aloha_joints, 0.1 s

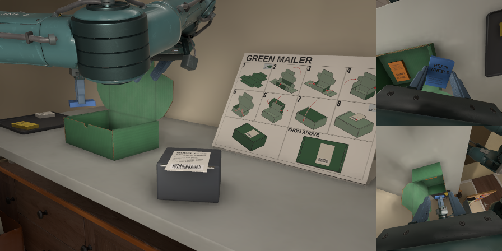R joints 81 64 -68 92 127 -83 -61, 471 -237 1085, -1 71 -70, -100 -1 1, 44. L joints 99 30 -99 87 99 -85 32, 507 127 986, 0 -1 -100, 40 91 -1, 53. Torso joints 398. Base. Camera -48 -865 1159, 70 67 -23, 69 -72 0
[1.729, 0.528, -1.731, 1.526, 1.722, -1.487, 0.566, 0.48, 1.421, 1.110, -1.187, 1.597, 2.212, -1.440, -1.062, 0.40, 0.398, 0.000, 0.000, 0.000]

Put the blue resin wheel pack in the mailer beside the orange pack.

[1.721, 0.349, -1.736, 1.376, 1.747, -1.471, 0.889, 0.37, 1.425, 1.110, -1.186, 1.596, 2.214, -1.444, -1.060, 0.40, 0.396, 0.000, 0.000, 0.000]
